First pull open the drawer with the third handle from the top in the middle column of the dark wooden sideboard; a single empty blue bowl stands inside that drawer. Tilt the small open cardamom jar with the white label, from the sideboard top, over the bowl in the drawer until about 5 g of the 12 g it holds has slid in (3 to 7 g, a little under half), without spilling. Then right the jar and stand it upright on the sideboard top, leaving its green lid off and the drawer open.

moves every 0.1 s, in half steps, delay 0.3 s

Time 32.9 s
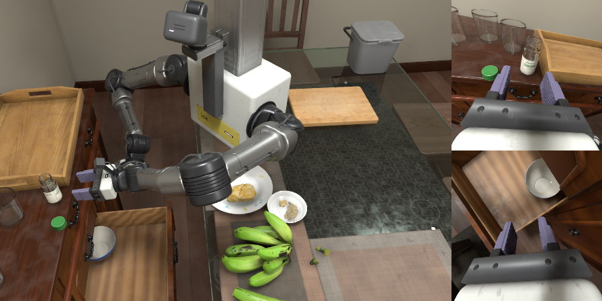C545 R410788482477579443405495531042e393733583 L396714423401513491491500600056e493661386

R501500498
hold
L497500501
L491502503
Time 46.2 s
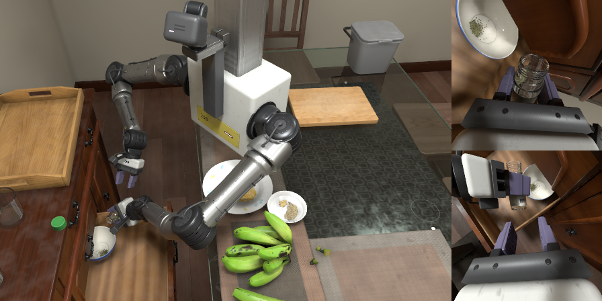C545 R407786484476577440406497533042e393729587 L399802460422558524460425552042e483730401

hold
L501490496496500502500
L501476491492500504500
L501452484484502509500
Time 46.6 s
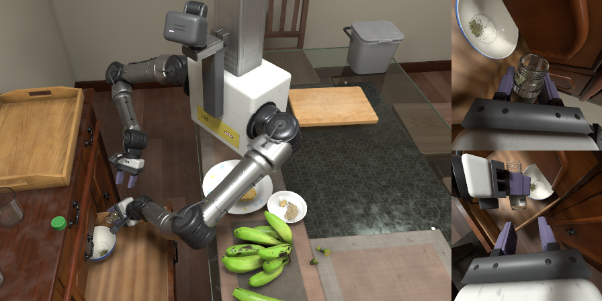C545 R407786484476577440406497533042e393729587 L398802461422558524461425552042e483730401

L503432478478502511500
L503412471473502515500
L504402469470504516500e492414470
L506396467469504517500e491404474
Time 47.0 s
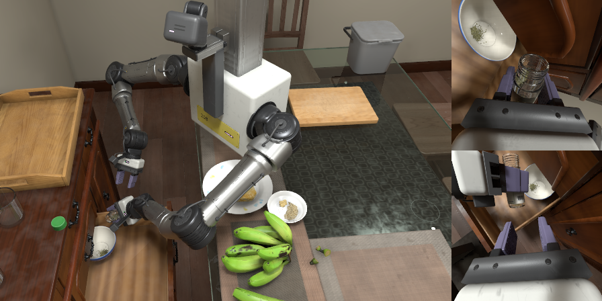C545 R407786484476577440406497533042e393729587 L399799459421557522462426555042e482727399

L506394467469504517500
L504394466468502519500
L504396466468502519500
L502396465468504519500
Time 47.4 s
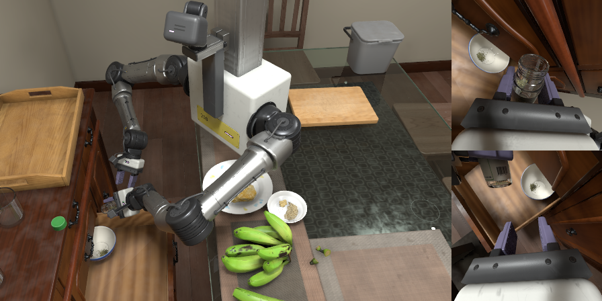C545 R407786484476577440406497533042e393729587 L400781454416552513471435570042e481710393

L501398464469504517500e512410489
L495398462468504519500e509408497
L488400460468502519500e513416499
L484398460468502519500
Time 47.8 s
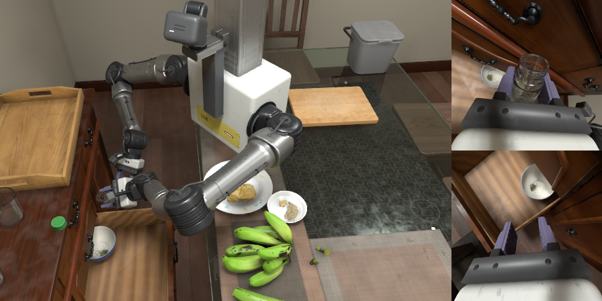C545 R407786484476577440406497533042e393729587 L401756446409541503481452586042e482692389

L485404458467502516500
L487400459469504517500
L484404460469504517500e527430504
L473418462473502515500e519442508
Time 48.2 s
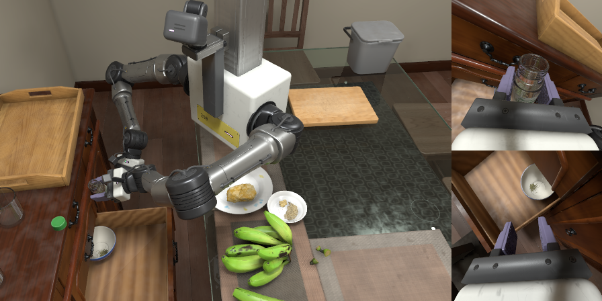C545 R407786484476577440406497533042e393729587 L400738439405531497487469594042e485674388

L457432468476502513500e505460513
L435456475483502510500e488484518
L419478480491500506500
L415502485
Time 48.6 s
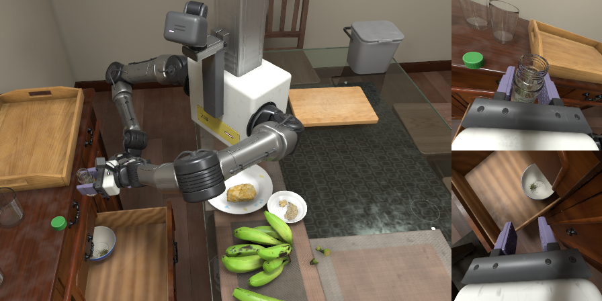C545 R407786484476577440406497533042e393729587 L396716429402517493492492599042e490660389

L421514491
L440526495500500500500
L462530495
L482528497
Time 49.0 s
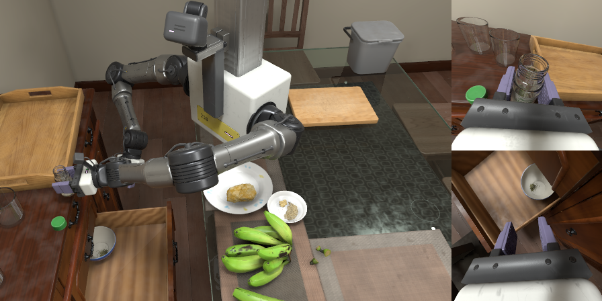C545 R407786484476577440406497533042e393729587 L383711425401512493493500600042e485660393

L493522500
L497512501
L498508499
hold
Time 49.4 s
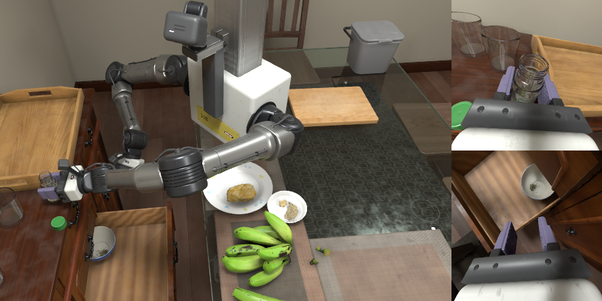C545 R407786484476577440406497533042e393729587 L372716423401512493493500600042e480667396

L500502500
hold
hold
L500502500500500500513
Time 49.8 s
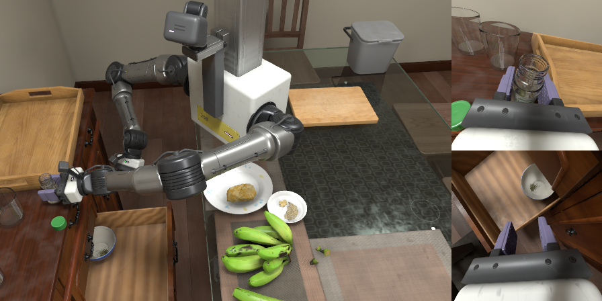C545 R407786484476577440406497533042e393729587 L371718424401512493493500600042e479669396

hold
hold
hold
hold
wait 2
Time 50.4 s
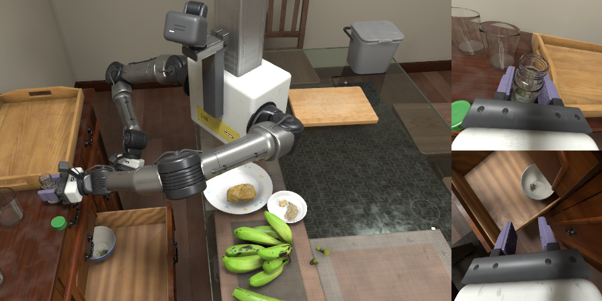C545 R407786484476577440406497533042e393729587 L371718424401512493493500600042e479669396

hold
L504500501
L512498501
L526496501
L542494502
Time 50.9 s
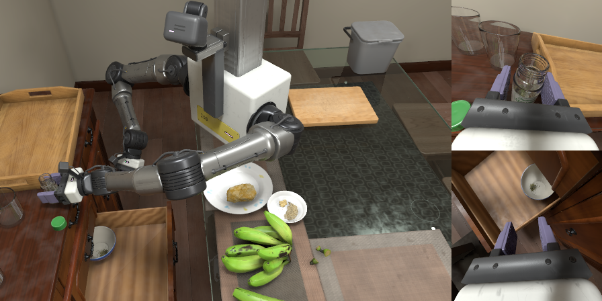C545 R407786484476577440406497533042e393729587 L371718424401512493493500600055e479669396

L559492502e528474480
L571488503e536468476
L581486505e544468472
L589484505e549468471
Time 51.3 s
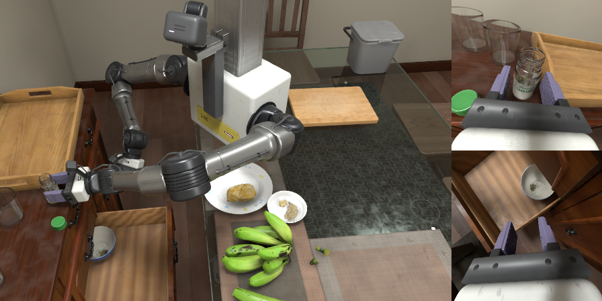C545 R407786484476577440406497533042e393729587 L378717424401512493493500600055e482667394

L589482505e550468474
L584480505
L570482504
L547488503
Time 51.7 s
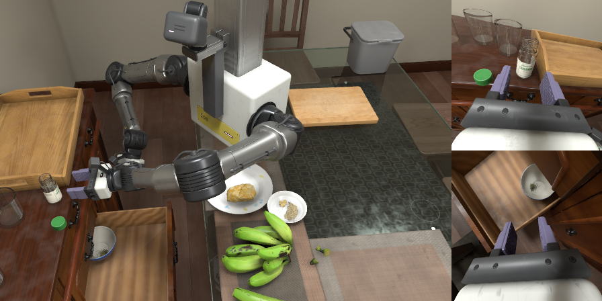C545 R407786484476577440406497533042e393729587 L393715425401512493493500600055e490660388

L525492503
hold
hold
hold
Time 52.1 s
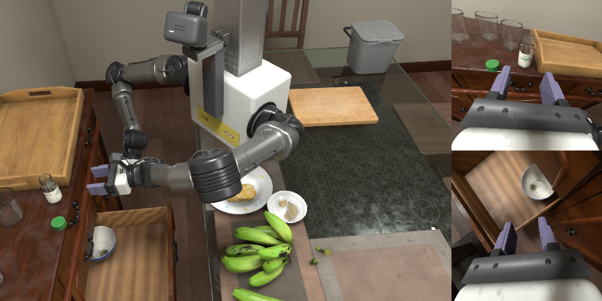C545 R407786484476577440406497533042e393729587 L408711426401512493493500600055e499655384

hold
hold
hold
hold
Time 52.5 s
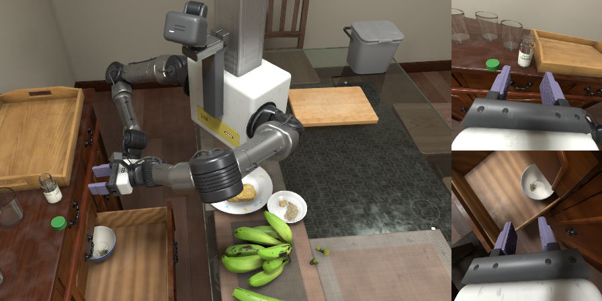C545 R407786484476577440406497533042e393729587 L408711426401512493493500600055e500655384

hold
hold
hold
hold
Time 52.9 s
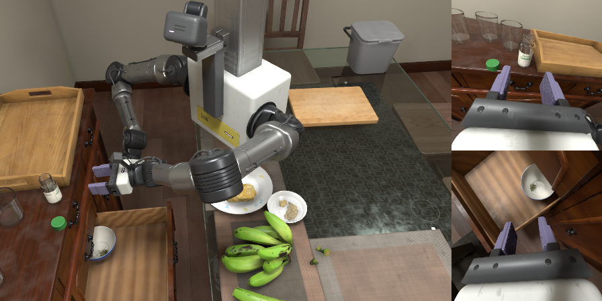C545 R407786484476577440406497533042e393729587 L408711426401512493493500600055e500655384

done
